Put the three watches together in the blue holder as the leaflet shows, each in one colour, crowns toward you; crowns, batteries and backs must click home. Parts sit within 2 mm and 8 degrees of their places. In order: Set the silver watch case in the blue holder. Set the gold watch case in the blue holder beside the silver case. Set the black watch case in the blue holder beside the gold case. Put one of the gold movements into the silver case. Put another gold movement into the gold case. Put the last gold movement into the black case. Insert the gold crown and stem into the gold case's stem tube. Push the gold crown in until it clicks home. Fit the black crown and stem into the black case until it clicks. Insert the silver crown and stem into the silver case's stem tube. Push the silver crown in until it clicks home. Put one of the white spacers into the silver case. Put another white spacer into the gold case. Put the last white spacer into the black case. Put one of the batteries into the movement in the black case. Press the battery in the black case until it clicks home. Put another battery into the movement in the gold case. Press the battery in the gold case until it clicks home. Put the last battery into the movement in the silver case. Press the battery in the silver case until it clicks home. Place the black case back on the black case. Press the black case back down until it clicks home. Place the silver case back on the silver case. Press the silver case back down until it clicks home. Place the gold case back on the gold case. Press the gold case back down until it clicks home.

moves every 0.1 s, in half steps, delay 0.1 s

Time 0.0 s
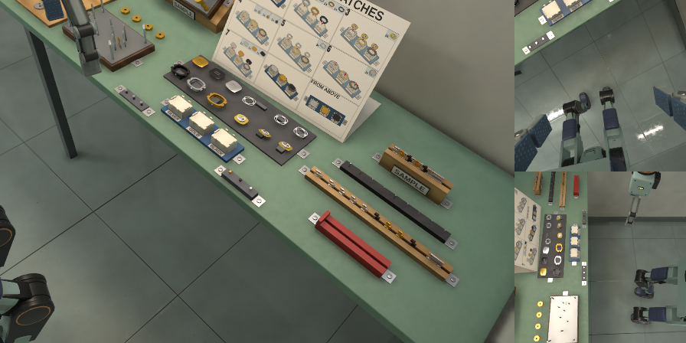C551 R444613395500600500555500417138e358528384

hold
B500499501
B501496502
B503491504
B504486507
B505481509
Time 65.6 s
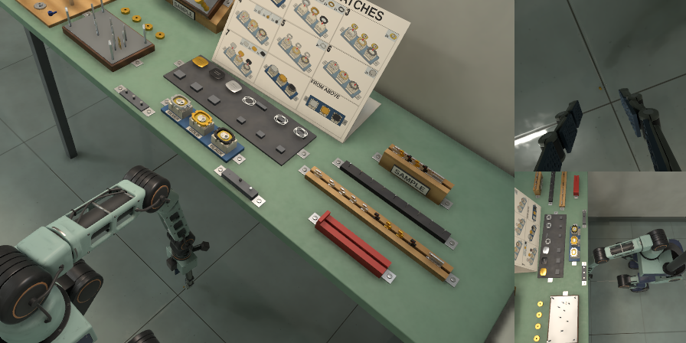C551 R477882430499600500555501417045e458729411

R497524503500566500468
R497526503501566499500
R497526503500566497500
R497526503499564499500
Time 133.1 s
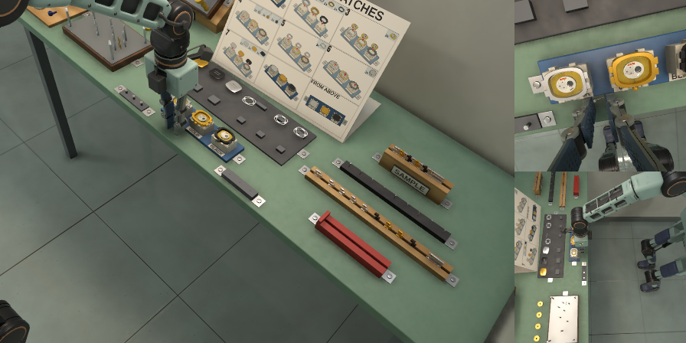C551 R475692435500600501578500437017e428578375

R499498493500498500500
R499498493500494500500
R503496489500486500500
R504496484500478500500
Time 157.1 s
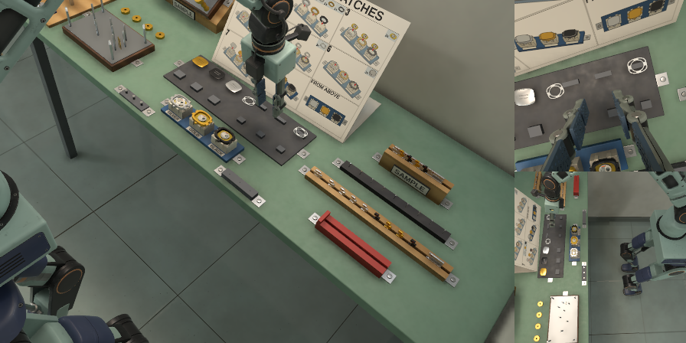C551 R530676440513598516574501433039e461556387

R586526485
R565528489
R547528493
R525522497
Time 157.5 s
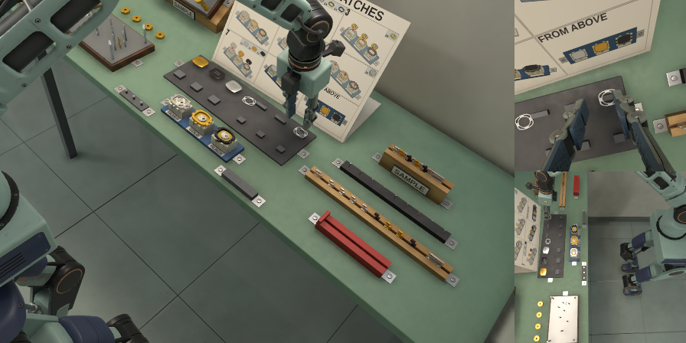C551 R547682437513598516574501433039e472568387

R510514499
R501506499
hold
R500500500
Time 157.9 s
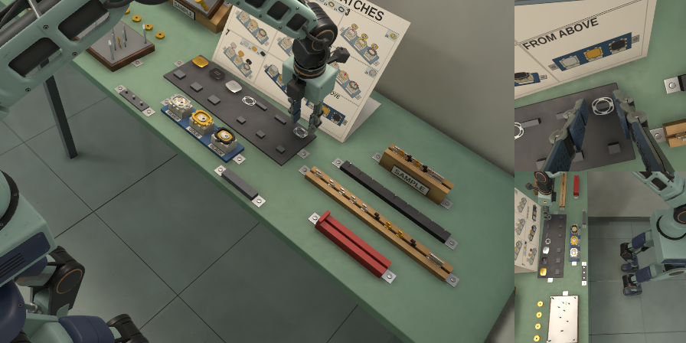C551 R549684437514598516574501433039e474571387

hold
R500502500
R500508500
R501516499
R501518499
R500514500
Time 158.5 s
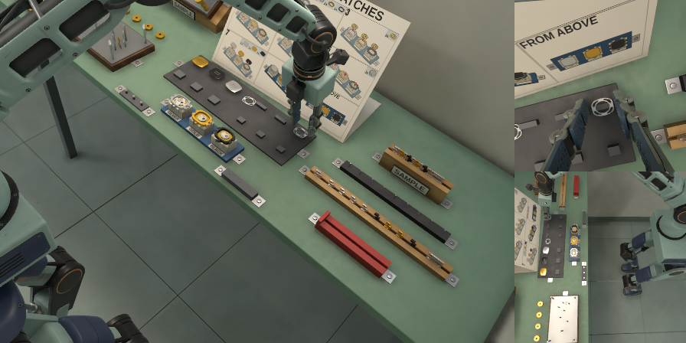C551 R549686437514598516574501433039e475572387

hold
hold
R500500500500502500490
hold
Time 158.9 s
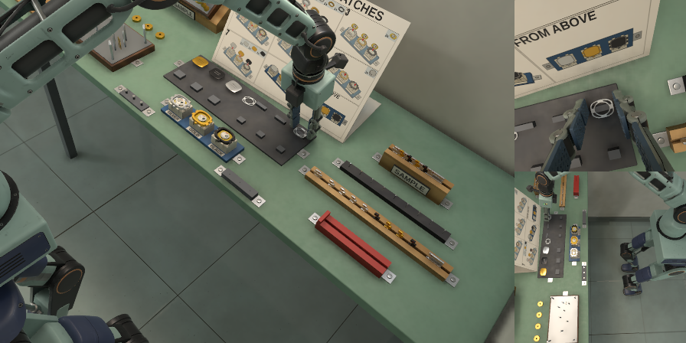C551 R549688437514598516574501433039e475573387

hold
hold
hold
hold
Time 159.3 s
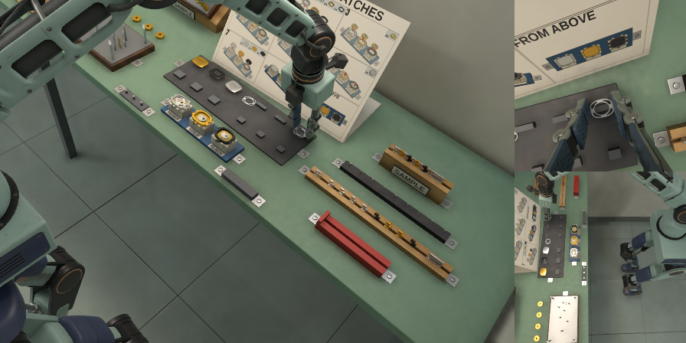C551 R549688437514598516573501432032e475573387

R500488500
R499472501
R486458500
R469454500
R446454500501500499500
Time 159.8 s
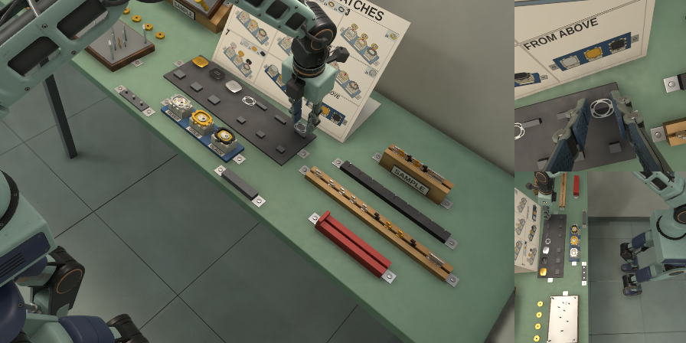C551 R548683437514598516573501432032e473570387

R424462500
R411470501
R409478499500500500500
R408486498
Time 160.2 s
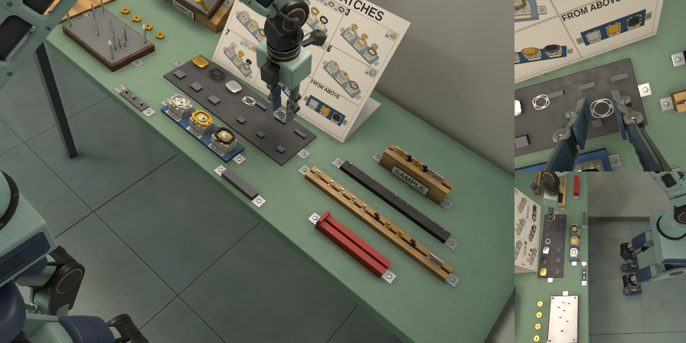C551 R533674437515597517573500432032e462556384

R404490499
R407494499500498500500
R409500499501498499500
R409506499503500500500
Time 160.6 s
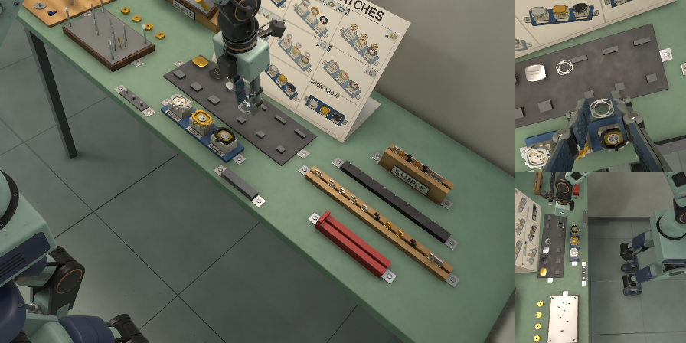C551 R513672436516597518574500432032e450546383

R411512501
R428518501
R453520501500500500500
R477518500
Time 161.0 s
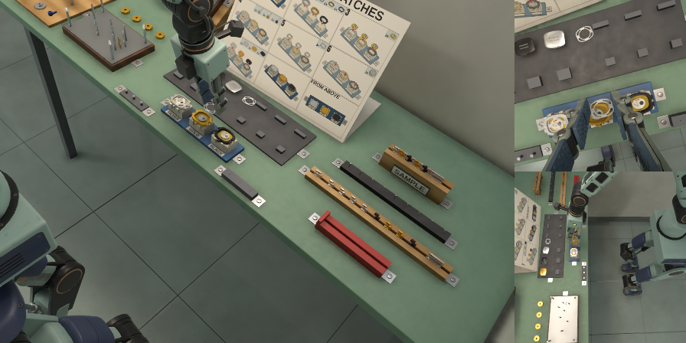C551 R495674436517597519574501432032e441541382

R492512500
hold
hold
hold
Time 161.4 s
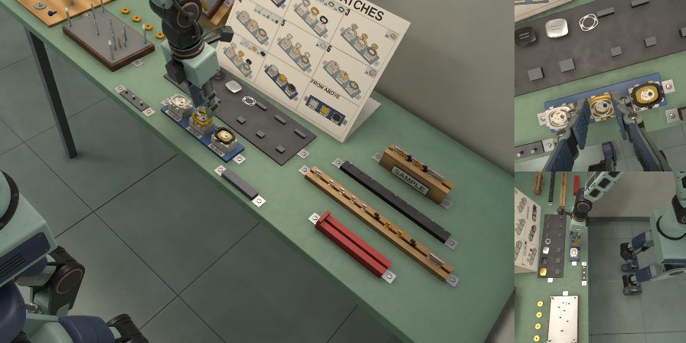C551 R492677437517597519574501432032e441542384

R500510500
R499518499
R499518499
R500512500
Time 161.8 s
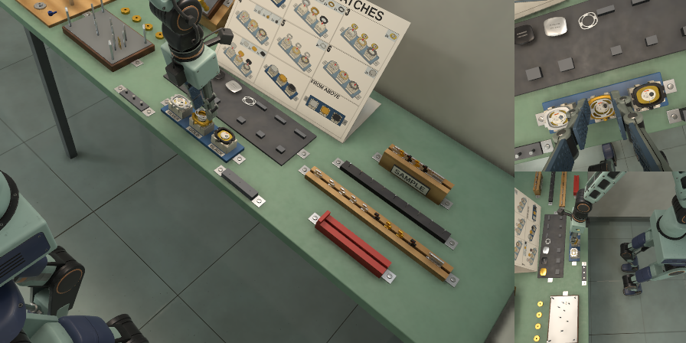C551 R491679436517597519574501432032e442543384

hold
hold
hold
R499500501
R497500500
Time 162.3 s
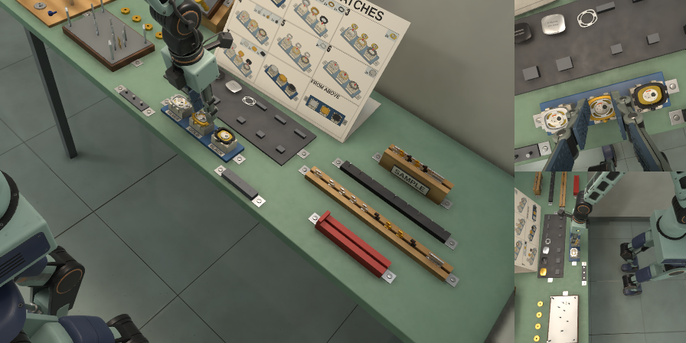C551 R491681436517597519574501432032e442543385

hold
R500500500500500500510
R500500500500500500506
hold
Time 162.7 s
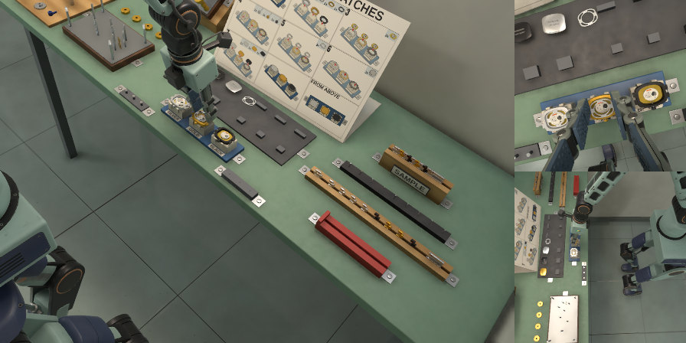C551 R491681436517597519574501432034e442543385

R500500500
hold
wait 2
R500498500
R500496500499500501474
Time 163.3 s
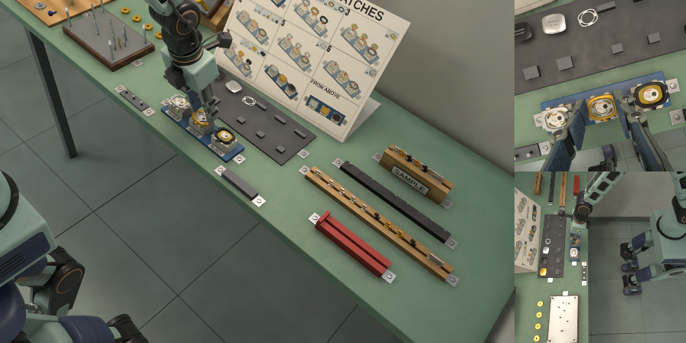C551 R491681437517597519574501432039e442543385

R499498499493500507500
R497502497486498514500
R497504497482498518500
R497502497479500518500
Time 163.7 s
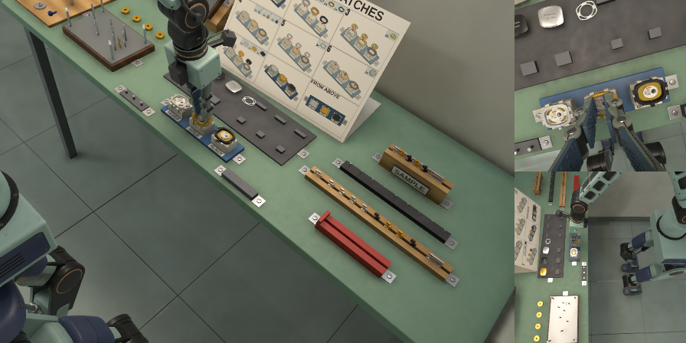C551 R491681436508599511574501433013e444545388

R497504497486500511500
R499508499
hold
R500504500
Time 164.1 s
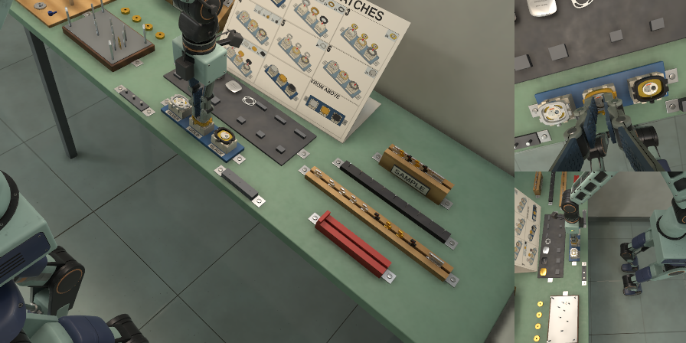C551 R490682436503600504574501433013e445548390

R501504501
hold
R504504501
R504504501
R504504501
